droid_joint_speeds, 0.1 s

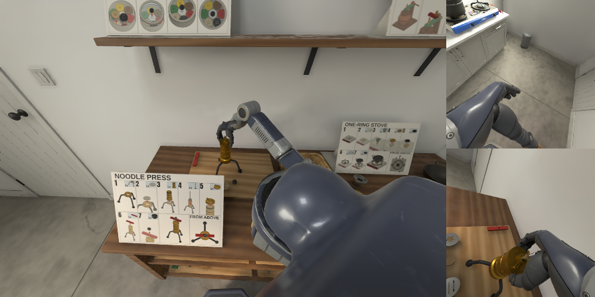R joints 80 65 -60 84 62 -77 -5, 491 -506 227, -1 -1 -100, 100 -10 0, 54, tips 14 12 124, 24 81 125, 6 81 125, -10 41 59, -21 40 53. L joints 99 85 -41 110 81 -106 107, 366 458 433, 61 -37 -70, -10 -91 40, 96, tips 15 12 123, 21 -106 124, 4 -106 125, -13 -107 122, -28 -104 102. Torso joints 597. Base. Head -47 40. Camera 90 -62 688, 52 -56 -65, -73 -69 0

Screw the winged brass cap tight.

[-0.22, 0.01, -0.24, 0.38, -1.23, -0.47, 2.25, 0.59, 0.000, 0.000, 0.000, 0.000, 0.000, 0.000, 0.000, 0.000, 0.000, 0.000, 0.000, 0.000, 0.000, 0.000, 0.000, 0.01, -0.02, -0.01, 0.01, -0.01, 0.01, 0.00, 0.00, 0.000, 0.000, 0.000, 0.000, 0.000, 0.000, 0.000, 0.000, 0.000, 0.000, 0.000, 0.000, 0.000, 0.000, 0.000, 0.006, 0.000, 0.000, 0.00, 0.00, 0.00]
